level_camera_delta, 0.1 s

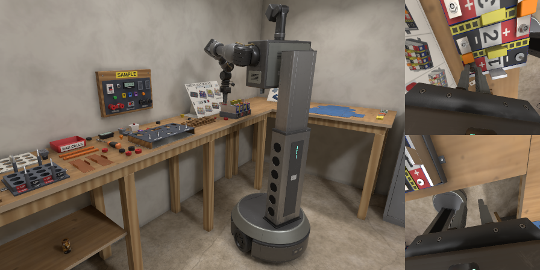R 516 288 2124, 0 100 0, 64 0 77, 27. L 184 345 2003, 0 100 0, 38 0 -92, 14. Base. Camera 1321, 0 30 95, 100 0 0

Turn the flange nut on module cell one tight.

R500500500 L500497500500442500500 B500500500
